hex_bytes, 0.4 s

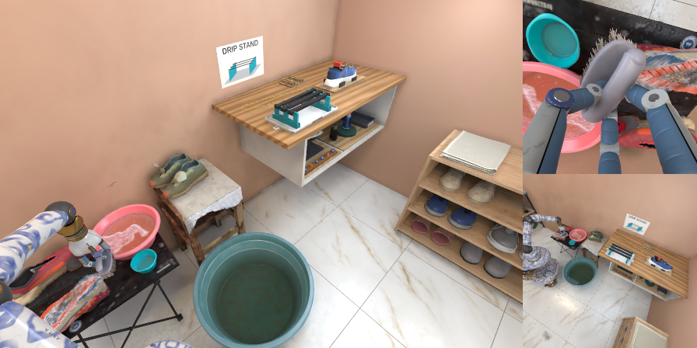R -612 784 489, 0 100 1, -91 0 -41, 0, tips 0 -7 146, 5 2 145, -5 2 146. Base. Camera 1409, -3 64 77, 100 5 0

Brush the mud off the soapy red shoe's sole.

8128747D58077F992BC75800800800800800800800800800800800800
